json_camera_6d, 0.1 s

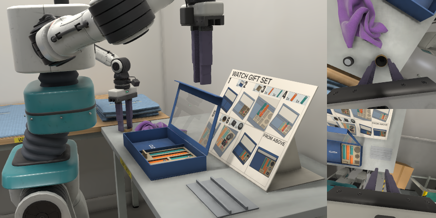R 89 -71 850, 4 97 23, 32 21 -92, 26. L -161 74 1557, 5 97 23, -58 21 -79, 44. Base. Camera 447, -4 -97 -23
{"right": {"position": [0.089, -0.071, 0.850], "rotation": [0.946, -0.113, 0.304, 0.322, 0.210, -0.923], "gripper": 0.026}, "left": {"position": [-0.161, 0.074, 1.557], "rotation": [0.815, 0.096, -0.571, -0.578, 0.213, -0.788], "gripper": 0.044}, "base": [0.000, 0.000, 0.000]}

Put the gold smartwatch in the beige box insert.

{"right": {"position": [0.089, -0.071, 0.850], "rotation": [0.946, -0.113, 0.304, 0.322, 0.210, -0.923], "gripper": 0.026}, "left": {"position": [-0.161, 0.065, 1.549], "rotation": [0.815, 0.095, -0.572, -0.578, 0.213, -0.788], "gripper": 0.035}, "base": [0.000, 0.000, 0.000]}
